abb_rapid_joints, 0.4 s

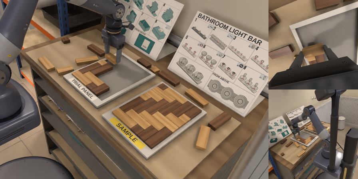R joints 3 44 75 0 61 -3, 568 -31 71, 0 0 -100, -1 -100 0, 69. Torso joints 526. Base. Camera -100 -798 741, 56 51 -65, 72 -69 8
MoveAbsJ [3.4,43.8,75.5,-0.3,60.9,-2.7], vmax, fine, tool0;
g_MoveTo 69.2;
Set_torso [526.3];
Set_base [0.0,0.0,0.0];

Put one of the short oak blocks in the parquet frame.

MoveAbsJ [3.1,44.8,76.0,-0.3,59.4,-2.4], vmax, fine, tool0;
g_MoveTo 59.4;
Set_base [0.0,0.1,0.0];
